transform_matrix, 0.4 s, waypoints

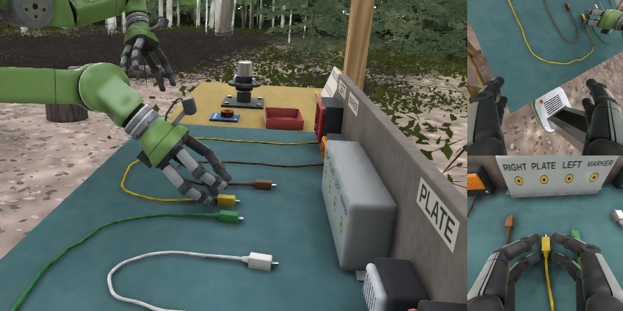R 572 -111 33, 78 -2 -62, -3 -100 0, 17, tips 18 -15 147, 18 18 146, -18 18 146, -18 -18 146. L 338 327 139, 33 -53 -78, -43 -82 38, 126, tips 18 74 147, 18 -74 147, -18 -74 147, -18 74 147. Base. Camera 660 -821 335, -8 94 -32, 99 10 4
right matrix: 0.624 -0.029 0.781 0.572 -0.017 -1.000 -0.023 -0.111 0.781 0.001 -0.625 0.033; gripper: 0.017; thumb: 0.018 -0.015 0.147; index: 0.018 0.018 0.146; middle: -0.018 0.018 0.146; ring: -0.018 -0.018 0.146
left matrix: 0.843 -0.427 0.326 0.338 -0.211 -0.822 -0.530 0.327 0.494 0.378 -0.783 0.139; gripper: 0.126; thumb: 0.018 0.074 0.147; index: 0.018 -0.074 0.147; middle: -0.018 -0.074 0.147; ring: -0.018 0.074 0.147
base: 0.000 0.000 0.000

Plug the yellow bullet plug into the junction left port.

right matrix: 0.624 -0.029 0.781 0.575 -0.018 -1.000 -0.023 -0.112 0.782 0.000 -0.624 0.026; gripper: 0.005; thumb: 0.018 -0.007 0.147; index: 0.018 0.012 0.146; middle: -0.018 0.012 0.146; ring: -0.018 -0.012 0.146
left matrix: 0.843 -0.427 0.326 0.338 -0.212 -0.822 -0.529 0.327 0.494 0.377 -0.783 0.139
